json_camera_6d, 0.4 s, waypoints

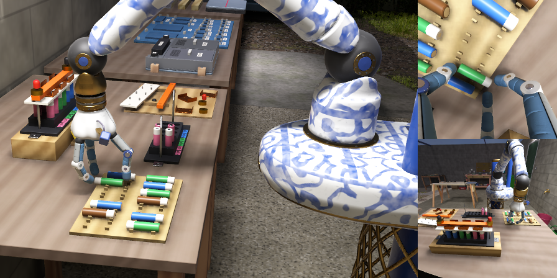R -235 72 1141, -1 92 40, -100 -4 7, 53, tips 0 -62 146, 18 10 146, -18 10 146. Base. Camera 557, 5 -92 -39
{"arm": {"position": [-0.235, 0.072, 1.141], "rotation": [-0.081, 0.396, -0.914, -0.997, -0.039, 0.072], "gripper": 0.053, "thumb": [0.000, -0.062, 0.146], "index": [0.018, 0.010, 0.146], "middle": [-0.018, 0.010, 0.146]}, "base": [0.000, 0.000, 0.000]}

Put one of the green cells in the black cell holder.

{"arm": {"position": [-0.226, 0.076, 1.141], "rotation": [-0.076, 0.396, -0.915, -0.958, 0.225, 0.176], "gripper": 0.053, "thumb": [0.000, -0.062, 0.146], "index": [0.019, 0.010, 0.146], "middle": [-0.018, 0.010, 0.146]}, "base": [0.000, 0.000, 0.000]}
